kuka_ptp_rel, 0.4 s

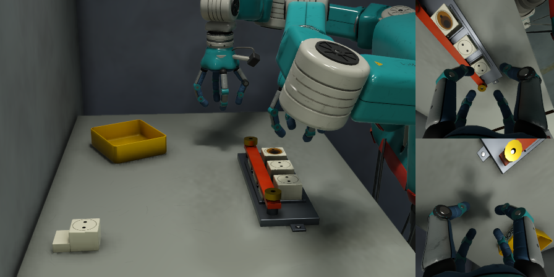R joints 90 49 -64 97 96 -99 55, 473 -156 109, -1 -1 -100, 98 22 -1, 61, tips 0 -42 123, 32 0 123, 0 32 123, -32 0 123. L joints 93 53 -56 127 -72 100 -65, 325 139 146, 0 0 -100, -95 -31 -1, 62, tips 0 42 124, 33 0 124, 0 -33 124, -33 0 124. Torso joints 335. Base. Camera 448 1200 508, 4 -94 -34, -100 -4 0

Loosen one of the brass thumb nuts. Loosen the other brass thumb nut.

R: PTP_REL {A1 1.30, A2 -2.92, A3 -1.02, A4 2.87, A5 0.24, A6 1.10, A7 33.81}
R: GRIP(41.5)
R: SET_thumb({thumb_x 0.0, thumb_y 6.6, thumb_z -0.9})
R: SET_index({index_x -6.5, index_y 0.0, index_z -2.0})
R: SET_middle({middle_x 0.0, middle_y -6.5, middle_z -2.0})
R: SET_ring({ring_x 6.5, ring_y 0.0, ring_z -2.0})
L: PTP_REL {A1 -3.38, A2 4.45, A3 -0.61, A4 0.12, A5 -2.66, A6 -1.04, A7 -31.25}
L: GRIP(40.1)
L: SET_thumb({thumb_x 0.0, thumb_y -8.0, thumb_z -1.9})
L: SET_index({index_x -8.0, index_y 0.0, index_z -3.0})
L: SET_middle({middle_x 0.0, middle_y 8.0, middle_z -3.0})
L: SET_ring({ring_x 8.0, ring_y 0.0, ring_z -3.0})
SET_base({forward 0.0, left 0.0, turn_left 0.04})
